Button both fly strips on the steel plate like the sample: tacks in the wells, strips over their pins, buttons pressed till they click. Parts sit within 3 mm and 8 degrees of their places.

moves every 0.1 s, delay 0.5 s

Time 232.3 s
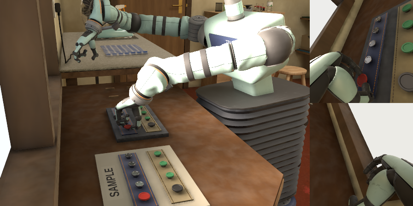C520 R436561532500600500435500424034t512508593i513571594m506536562e474533618 L480594455500600500589500455010t515477591i515446592m506463555e570530437

L501498501t501500500i500501500
Lt500501500i500499500
Lt499502500i500498500
Lt499503500i500498500
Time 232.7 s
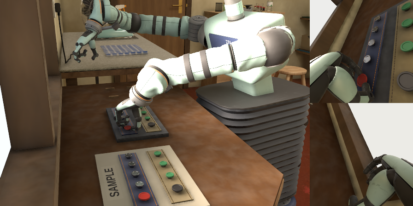C520 R436561532500600500435500424034t512508593i513571594m506536562e474533618 L480595455500600500589500455010t515477591i515446592m506463555e570531437

Li500498500
Li500497500m500500501
Lm500500504
L501497501i499499500m500500505
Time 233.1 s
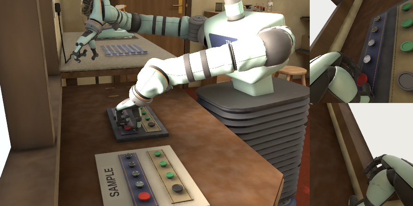C520 R436561532500600500435500424034t512508593i513571594m506536562e474533618 L480595455500600500589500455011t515478591i515445592m506463555e570531437

L501495501m500500505
L501493501
L501492501m500500502
L501493501
hold
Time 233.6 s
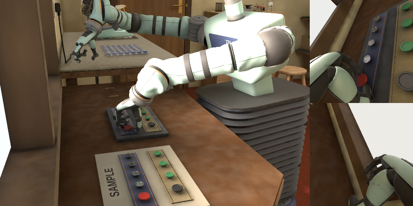C520 R436561532500600500435500424034t512508593i513571594m506536562e474533618 L480595455500600500589500455016t514480591i515441592m506463558e570531437

hold
hold
Lt501495500i501505500
hold
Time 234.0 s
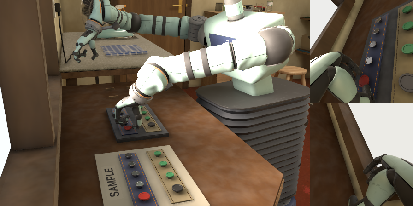C520 R436561532500600500435500424034t512508593i513571594m506536562e474533618 L480592455500600500589500455015t514480591i514441592m506464562e570530437

Lt500495500i501505500
Li501505500
Li500505500
Lt500498500i500505500
Lt500498500
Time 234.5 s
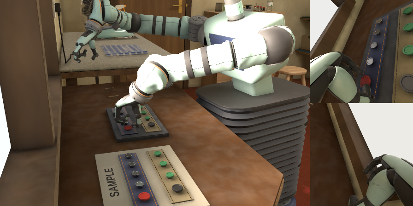C520 R436561532500600500435500424034t512508593i513571594m506536562e474533618 L480592455500600500589500455011t515477591i515445592m506464562e570530437

Lt500497500
Lt500497500
Lt500496500
Lt500499499i500502499
